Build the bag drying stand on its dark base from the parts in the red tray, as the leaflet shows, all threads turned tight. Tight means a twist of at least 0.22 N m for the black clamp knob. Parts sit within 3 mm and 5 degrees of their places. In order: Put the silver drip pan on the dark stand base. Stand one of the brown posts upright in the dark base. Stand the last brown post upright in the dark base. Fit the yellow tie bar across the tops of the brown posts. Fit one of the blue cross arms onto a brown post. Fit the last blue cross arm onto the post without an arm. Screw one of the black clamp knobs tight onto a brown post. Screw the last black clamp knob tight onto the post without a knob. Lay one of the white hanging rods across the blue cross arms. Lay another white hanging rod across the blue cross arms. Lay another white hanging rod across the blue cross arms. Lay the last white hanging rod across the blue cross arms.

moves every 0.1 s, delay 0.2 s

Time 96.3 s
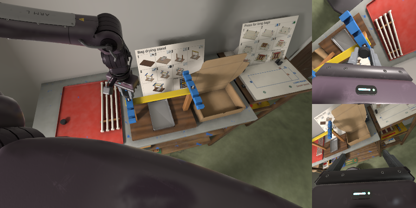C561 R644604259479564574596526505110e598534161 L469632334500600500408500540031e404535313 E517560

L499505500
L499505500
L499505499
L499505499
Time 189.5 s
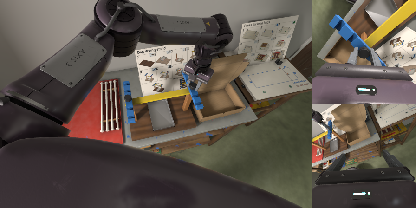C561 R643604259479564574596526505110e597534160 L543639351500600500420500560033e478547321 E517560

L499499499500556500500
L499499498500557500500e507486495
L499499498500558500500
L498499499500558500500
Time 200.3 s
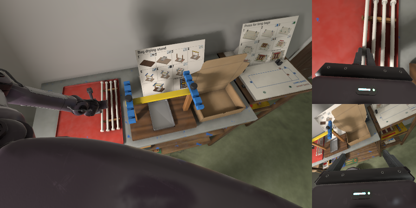C561 R644604260479564574596526505110e599534161 L414695361489582556598500519011e391569298 E517560

L499486500
L500492500
hold
hold
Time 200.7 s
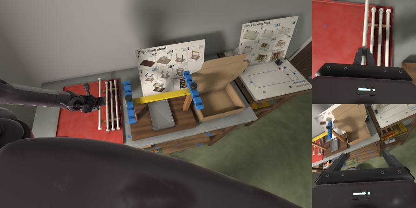C561 R644604260479564574596526505110e599534161 L414688361489582556598500519011e387565296 E517560

hold
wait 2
L500501499
hold
hold
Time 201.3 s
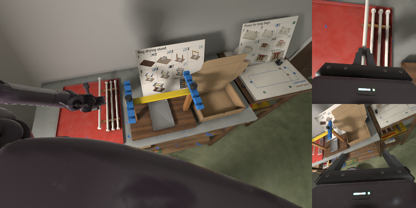C561 R644604260479564574596526505110e599534161 L414688361489582556598500519011e387565296 E517560

L500499499
hold
L500497499
L502488499499505500500
L505478500497511501500
L509465499495517501500
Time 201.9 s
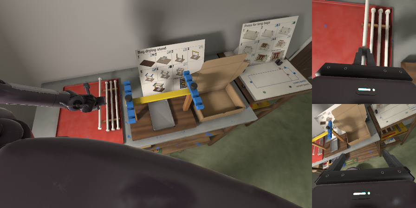C561 R644604260479564574596526505110e599534161 L414686361490583556599501516011e386564294 E517560

L513455498494523501500
L517449499494527501500
L522447499494530501500
L528448500495531500500
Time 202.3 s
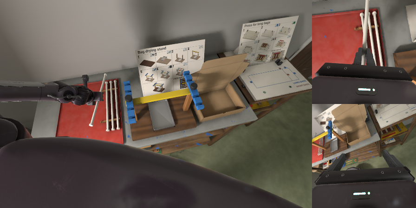C561 R644604260479564574596526505110e599534161 L419670360504586550599503488011e379555284 E517560

L533450500496531499500
L538452500498531498500
L542455501499531497500
L547460500501531496500
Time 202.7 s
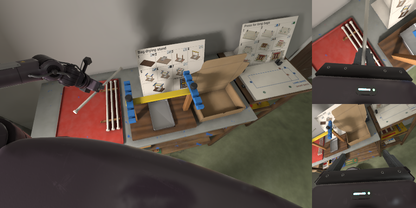C561 R644604260479564574596526505110e599534161 L432647361525589538583500444011e377552279 E517560

L551465501502531495500
L555471501503530494500e513496528
L557477501504528493500e517495532
L557484503504520494500e519496533
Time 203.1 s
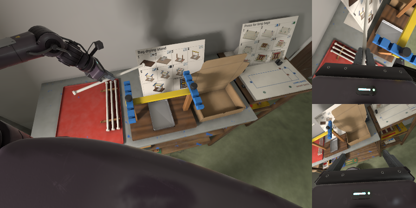C561 R644604260479564574596526505110e599534161 L457630361548586520543498410011e381551289 E517560

L558492502503512497500
L558498503
L556505503
L548513503500500499500
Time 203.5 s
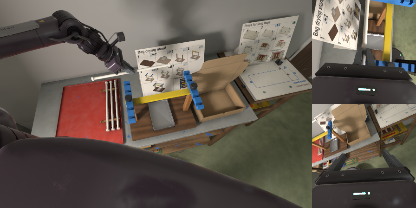C561 R644604259479564574596526505110e599534161 L480625363556582513522500402011e392550303 E517560

L539518502
L525518502
L513514501
L504507499
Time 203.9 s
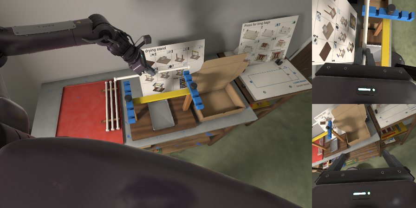C561 R644604259479564574596526505110e598534160 L500631364556582512522499402011e403553314 E517560

L500502498
hold
hold
hold
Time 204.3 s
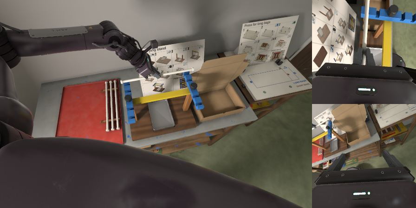C561 R644604259479564574596526505110e598534161 L503635365556582513522500402011e405554315 E517560

hold
L498499500
hold
hold
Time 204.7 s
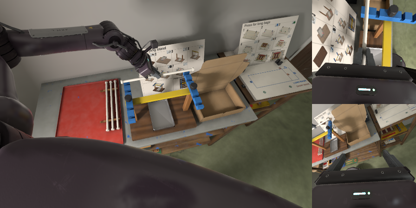C561 R644604259479564574596526505110e598534160 L503635365556582513522500402011e405554315 E517560

hold
L498505499
L498511499
L498513498
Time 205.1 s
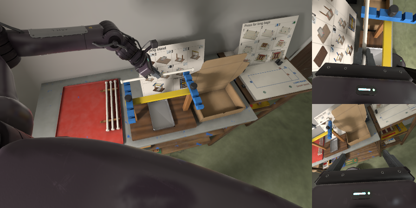C561 R644604259479564574596526505110e598534161 L503635365556582513522500402011e405555315 E517560

L498511499
L498510499
L499508499
L499505499
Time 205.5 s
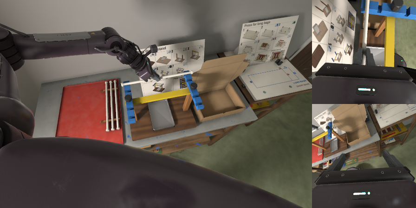C561 R644604259479564574596526505110e598534160 L503641365556582513522500402011e406557315 E517560

hold
hold
L499500499500500500517
hold
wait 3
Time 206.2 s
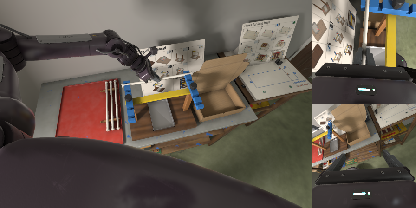C561 R644604259479564574596526505110e598534161 L503642365556582513522500402011e406557315 E517560

hold
L496494499
L492485498
L484477496500497501500
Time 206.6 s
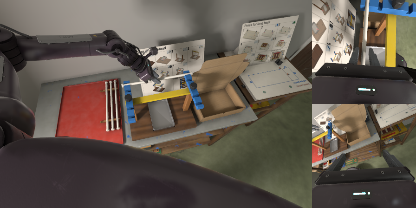C561 R644604259479564574596526505110e598534160 L502641364556582513522500402028e406557315 E517560

L472473494499492502500
L460475490499486503497e471485477
L450481487499480504500e467489469
L444488485499477504500
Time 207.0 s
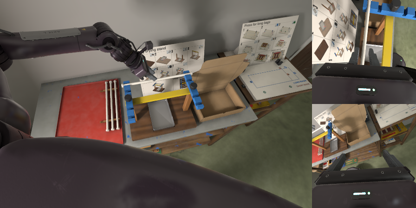C561 R644604259479564574596526505110e598534160 L493632363553583517531500405028e395552307 E517560

L442495484500477504500
L442504484500477503496
L444512485501477502500
L446521487502477502500
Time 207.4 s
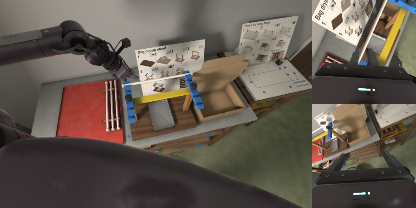C561 R644604259479564574596526505110e599534161 L469628356539586533561502421021e381551289 E517560

L450529489502477501500
L454535492503477500497
L459541494505477500500
L464546498506477499500
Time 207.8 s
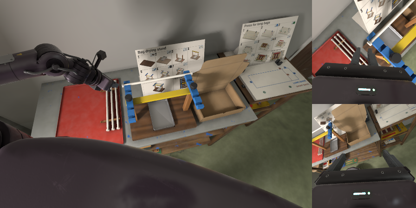C561 R644604260479564574596526505110e599534161 L446639351523586546585505448018e375551274 E517560

L469549500506477498500
L474552503507477497500
L478553505508477497500
L483550505509479497500
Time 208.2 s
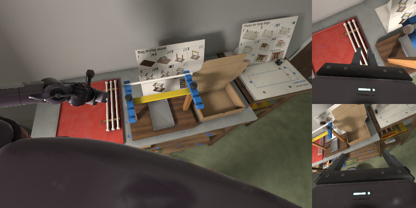C561 R644604260479564574596526505110e599535161 L430663351504580560599506486018e377554280 E517560

L488545506509482497500
L492537505507486497500
L495526503505491498500
L498514502503495499500
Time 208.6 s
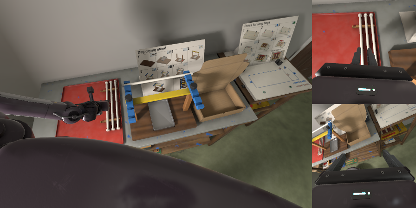C561 R644604260479564574596526505110e599534161 L423681353490573568599502513018e387567293 E517560

L500505500
L500500500
hold
hold
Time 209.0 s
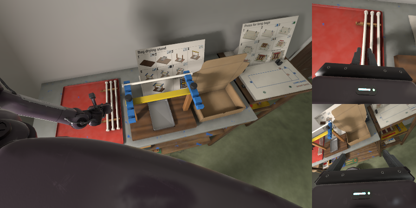C561 R644604260479564574596526505110e599534161 L422687354486571569598500519018e389571296 E517560

hold
hold
L500500500
hold
L500500499
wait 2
L498507504500500500503
L497514510500500500504
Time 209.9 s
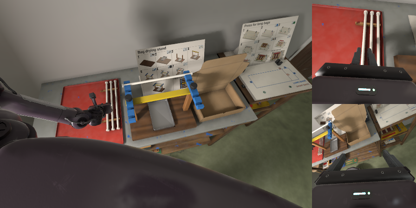C561 R644604260479564574596526505110e599534161 L423687354486571569598500519018e389571296 E517560

L496517512
L497516511
L497514509
L497512507
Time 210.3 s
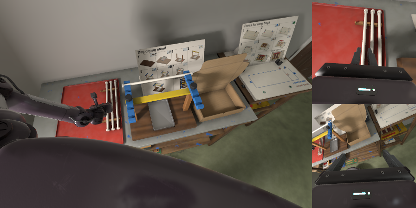C561 R644604260479564574596526505110e599534161 L422694359486571569598500519022e393576299 E517560

L498511506
L499509506
L498505503
hold
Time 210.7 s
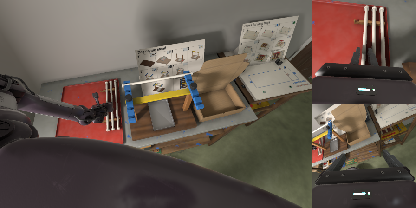C561 R644604260479564574596526505110e599534161 L421699362486571569598500519022e397580300 E517560

L499500499
L500500499500500500478
hold
hold
L499499500
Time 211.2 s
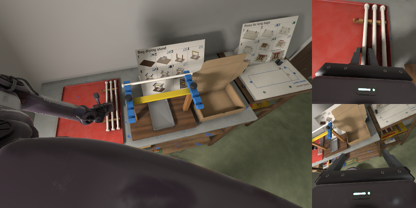C561 R644604260479564574596526505110e599534161 L421700363486571569598500519022e397580300 E517560

hold
hold
L499498499
L499492499
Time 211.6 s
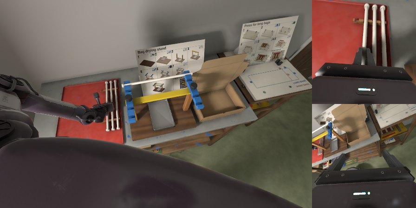C561 R644604260479564574596526505110e599534161 L421700363486571569598500519011e397580300 E517560

L499484499
L500478499
L500476500
L500480500
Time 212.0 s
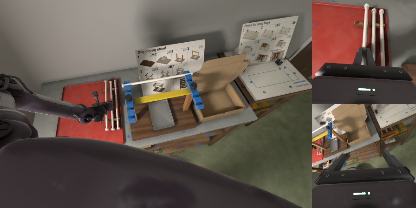C561 R644604260479564574596526505110e599534161 L421693363486571569598500519011e394576299 E517560

L499485500
L499493499
L500498499
hold
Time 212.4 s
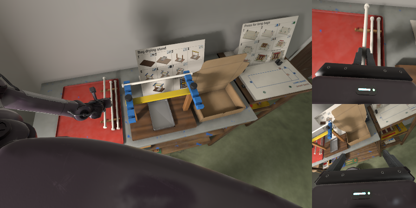C561 R644604260479564574596526505110e599534161 L421687363486571569598500519011e390571297 E517560

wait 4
L498500499
hold
L499499499
hold
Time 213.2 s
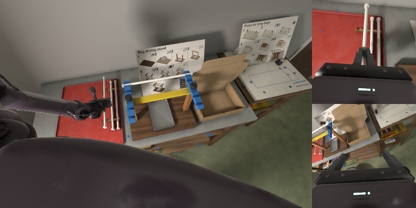C561 R644604260479564574596526505110e599534161 L421687363486571569598500519011e390572297 E517560

hold
L502488499499503500500
L505476499497507500500
L509463498496512500500
L512453498495517501500
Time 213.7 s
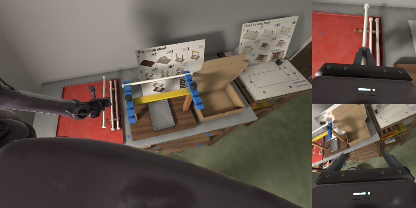C561 R644604260479564574596526505110e599534161 L422682363489572568599501514011e387568294 E517560

L516448497494520501500
L521446497494521501500
L526445497495521501500
L531447497496522500500
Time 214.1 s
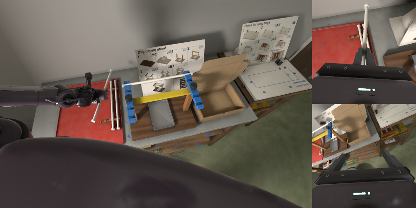C561 R644604260479564574596526505110e599534161 L431657362509578561598503481011e378555282 E517560

L535450496496522499500
L539452496497521499500
L543456496498521499500
L548461495499522499500
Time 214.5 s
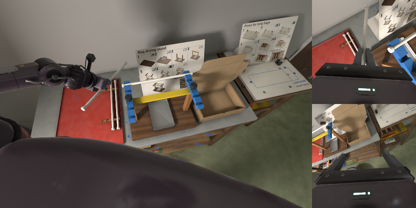C561 R644604260479564574596526505110e599534161 L444637361527581552589501454011e376551276 E517560

L552467494500522498500
L555473494500521497500
L558481494501521497500e516502535
L560490494502521496500e520500537
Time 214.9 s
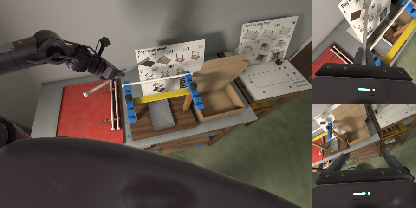C561 R644604260479564574596526505110e599534161 L468622358544580540568498427011e379552285 E517560

L560501494503521495500
L556512494503521495500
L546523494503519494500
L533529495503516494500
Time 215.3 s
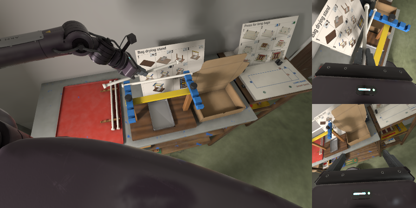C561 R644604260479564574596526505110e599534161 L497624356562575523537498407011e389554301 E517560

L519526496503511495500
L509519497503507497500
L503510498
hold
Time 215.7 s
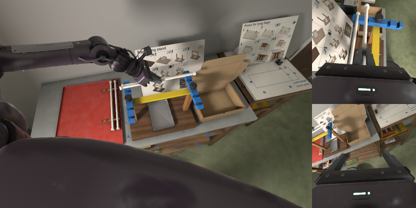C561 R644604259479564574596526505110e598534160 L505633354569571516523500403011e396559307 E517560

L498500499500500500500
hold
L498501500
L498506500
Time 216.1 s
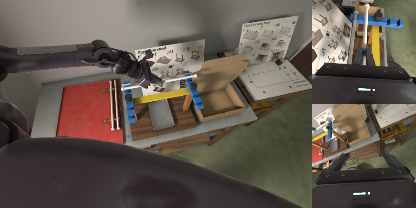C561 R644604259479564574596526505110e598534161 L505634355569571516522500402011e396559307 E517560

L499511500499500500500
L499512500
L499511499
L498510499
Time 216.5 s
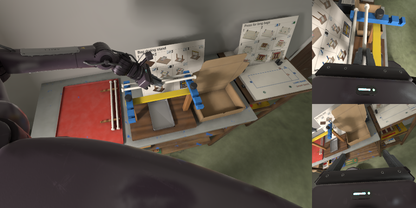C561 R644604259479564574596526505110e599534161 L506639355569571515522499402011e397561308 E517560

L498508499
L499505499
hold
hold
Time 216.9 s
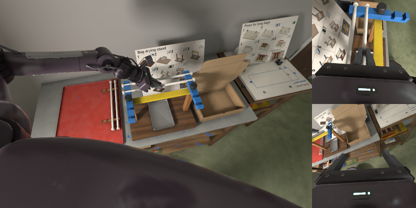C561 R644604259479564574596526505110e599534161 L505642355569571515522499403011e398562309 E517560

hold
L499501499500500500517
hold
hold
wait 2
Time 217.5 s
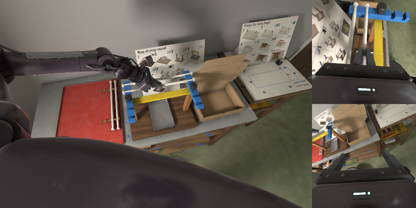C561 R644604260479564574596526505110e599534161 L505643355569571515522499403028e398562309 E517560

hold
L496494499
L491485498
L483476496500498501500
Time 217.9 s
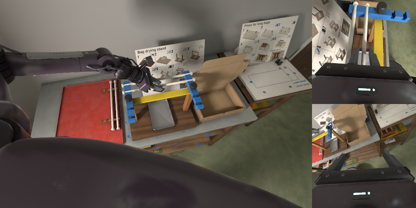C561 R644604259479564574596526505110e598534161 L504641355569571515522499403028e397562308 E517560

L474470496498493502500
L464468495497487504497
L453471494496481506500
L446479493496478506500
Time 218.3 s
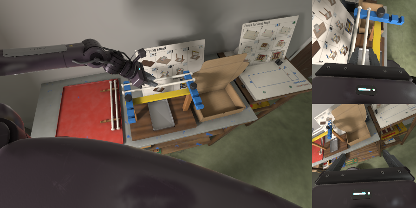C561 R644604259479564574596526505110e598534161 L492628353562575523536498407028e389556299 E517560

L442489492497477505500
L442502493498477504496
L443515494498477504500
L447527496499477503500
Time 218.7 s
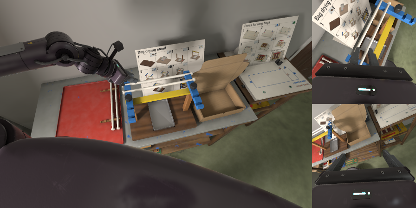C561 R644604260479564574596526505110e599534161 L470624350548579537563498423021e378552281 E517560

L452536498500476502500
L459542500501476502500
L465547502502477502500
L469550504503477501497
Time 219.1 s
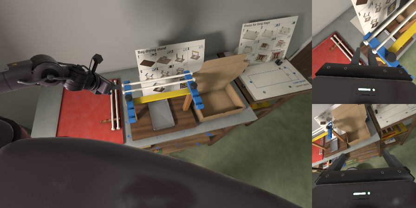C561 R644604260479564574596526505110e599535161 L449640350529581551587500451021e375550272 E517560

L473552505504477500500
L477553506505477500500
L481553507506476499500e520527539
L485550507507478499500e526530541
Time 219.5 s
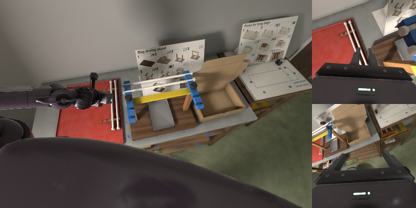C561 R644604260479564574596526505110e599535161 L435666352505578563599502489018e379557282 E517560

L488544509507481499500e527532533
L491536506505485499500e523529522
L495525503504490499500
L497515501503495499500
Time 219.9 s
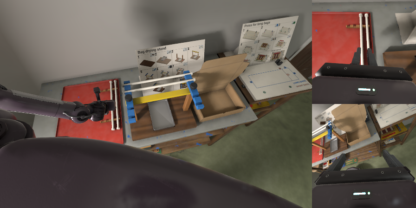C561 R644604260479564574596526505110e599534161 L430684355488572569599501516018e389570296 E517560

L498506500501498500500
hold
hold
hold
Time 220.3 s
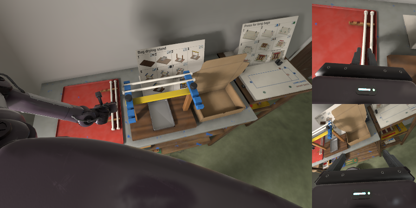C561 R644604260479564574596526505110e599534161 L430687356486571569598500519018e392573298 E517560

hold
L499507504500500500503
L498514509500500499504
L498517511
L497516511
